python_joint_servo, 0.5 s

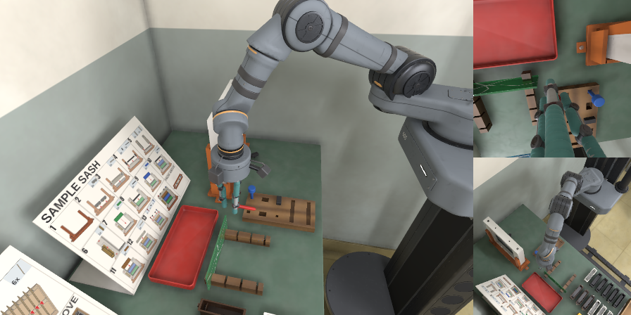R joints 21 -40 56 96 -10 31 -19, 594 77 850, 3 -1 -100, 54 -84 2, 27. Torso joints 822. Base. Camera 478 600 1468, 14 -76 -64, -99 -15 -3
arm.servo_j([0.360, -0.703, 0.971, 1.669, -0.180, 0.547, -0.332])
arm.gripper.move(0.027)
torso.move(0.822)
base.move(0.000, 0.000, 0.000)

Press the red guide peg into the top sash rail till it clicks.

arm.servo_j([0.482, -0.984, 0.733, 1.905, -0.863, 0.460, 0.678])
arm.gripper.move(0.000)
